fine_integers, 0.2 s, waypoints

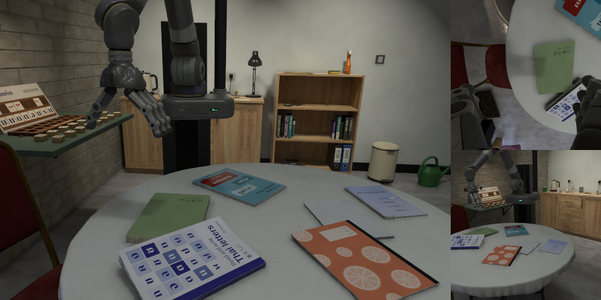R 490 -206 242, 0 0 -100, 45 89 0, 152, tips 0 -110 164, 30 110 165, 0 110 165, -30 110 165. Base. Camera 1353 -111 434, -94 20 -29, 20 98 2
49049,-20632,24182,-7262,-30529,-2,15230,0,-10990,16386,3034,11031,16509,0,11032,16508,-3034,10972,16520,0,0,0

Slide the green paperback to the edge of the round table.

49583,-19997,23518,-9718,-29883,-23,15230,0,-11134,16347,3034,10990,16534,0,10990,16534,-3034,10991,16533,-4,0,-3
